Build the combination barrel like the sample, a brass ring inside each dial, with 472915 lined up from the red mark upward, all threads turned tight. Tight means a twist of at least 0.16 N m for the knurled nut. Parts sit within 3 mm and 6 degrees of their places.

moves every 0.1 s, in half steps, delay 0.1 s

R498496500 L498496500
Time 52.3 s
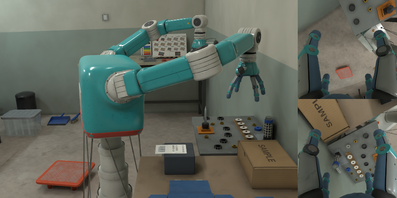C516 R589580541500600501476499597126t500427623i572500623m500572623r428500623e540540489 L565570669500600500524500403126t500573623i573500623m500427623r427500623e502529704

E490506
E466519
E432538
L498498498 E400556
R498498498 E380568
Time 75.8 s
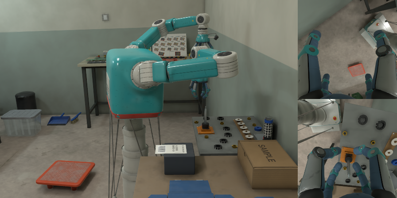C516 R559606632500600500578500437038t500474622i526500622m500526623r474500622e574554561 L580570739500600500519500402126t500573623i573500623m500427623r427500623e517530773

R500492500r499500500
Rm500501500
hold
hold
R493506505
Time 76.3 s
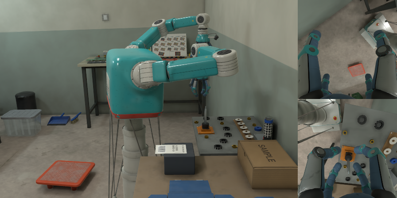C516 R559603632500600500578500437041t500473623i527500623m500527623r472500623e573553561 L580570739500600500519500402126t500573623i573500623m500427623r427500623e517530773

R488518513
R484542519500498500500
R484566519500496500500
R486586514500494500500e510550520
R492590507500492500500e506552510
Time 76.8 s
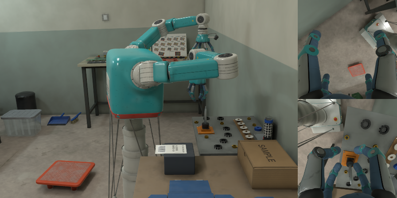C516 R556612635500600500579500438042t500473623i527500623m500528623r472500623e575559566 L580570739500600500519500402126t500573623i573500623m500427623r427500623e517530773

R495584504
R498572501501496497500
R497552499501496497500
R497530499
R498512501
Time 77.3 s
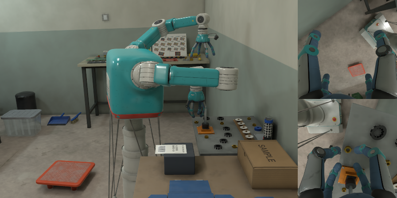C516 R555633636500600500582500442042t500473623i527500623m500528623r472500623e576571568 L580570739501600500519500402126t500573623i573500623m500427623r427500623e517530773

hold
R499498498
hold
R499500498t500504500i495500500m500496500r504500500
R500512500t500505500m500495500r505500500
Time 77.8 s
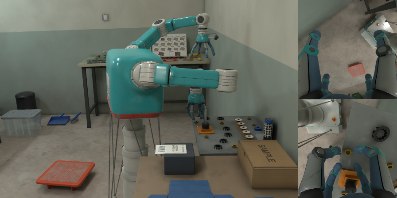C516 R555635636501600500582500443042t500473623i527500623m500528623r472500623e576573568 L580570739500600500519500402126t500573623i573500623m500427623r427500623e517530773

R500526500t500505500i494500500m500495500r505500500
R500528500t500505500i495500500m500495500r505500500
R498520501t500504499i493500498m500494498r506500498
R498510501t500512495i482500492m500482492r518500492
R498506501t500503499i495500498m500495498r505500498
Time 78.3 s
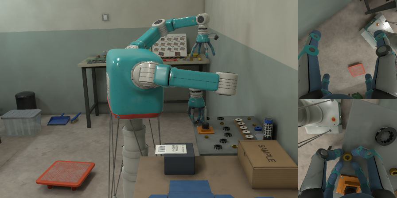C516 R556640636501600500582500443028t500480623i520500623m500521623r479500623e576576568 L580570739500600500519500402126t500573623i573500623m500427623r427500623e517530773

Rt500507497i490500495m500490496r510500496
Rt500494503i508500504m500507504r493500504
Rt500493503i509500504m500508504r493500504
Rt500492503i511500504m500509504r492500504
R499498498t500497501i505500501m500504501r496500501
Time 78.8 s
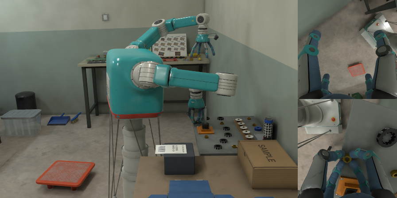C516 R556641637501600500582500443022t500482622i517500622m500518622r483500622e576577568 L580570739500600500519500402126t500573623i573500623m500427623r427500623e517530773

Ri504500501m500502501r496500501
Rt500506500i496500500m500495500r504500500
Ri495500500
Rt500506500i495500500m500494500r505500500
Rt500502499
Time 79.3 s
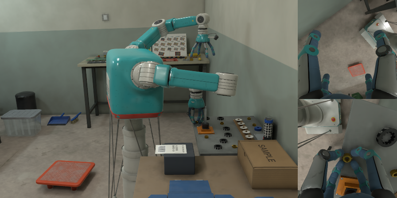C516 R556641637501600500582500443023t500482624i518500623m500518624r482500623e576577568 L580570739501600500519500402126t500573623i573500623m500427623r427500623e517530773

R501500497498500501500t500505497i495500497m500495497r505500497
Rt500507496i493500496m500493496r507500496
hold
Rt500508497i493500497m500494497r507500497
Rt500504499
